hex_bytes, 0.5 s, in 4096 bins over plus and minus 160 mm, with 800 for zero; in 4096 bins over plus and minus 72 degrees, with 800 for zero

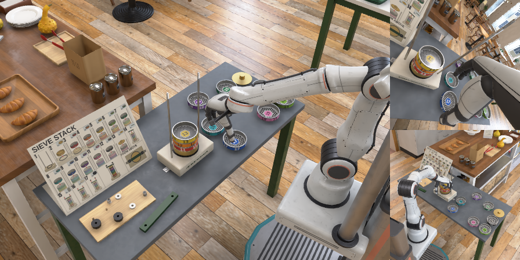R 100 1107 1094, 14 99 9, -50 -1 87, 120, tips 21 -4 176, 34 137 178, 9 137 178, -14 57 93, -31 55 85. Base. Camera 1303, 0 72 70, 100 0 0

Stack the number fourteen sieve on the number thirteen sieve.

2B7A15A1B83C8039371E8800800800800800800800800800800800800800800800800800800
